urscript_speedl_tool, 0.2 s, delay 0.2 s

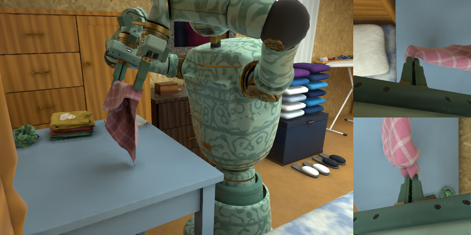R -190 140 820, -28 91 -32, -79 -40 -46, 3. L -99 118 656, -35 92 -20, -28 10 95, 3. Base. Camera 1204, 0 30 95, 100 1 0

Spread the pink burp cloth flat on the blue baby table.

speedl(in_tool([-0.019, 0.067, 0.155, 0.14, -0.07, 0.04]), a=5) # right
rq_move(255) # right
speedl(in_tool([0.065, -0.030, 0.157, -0.05, -0.12, 0.50]), a=5) # left
rq_move(244) # left
set_base([0.000, 0.000, 0.00])
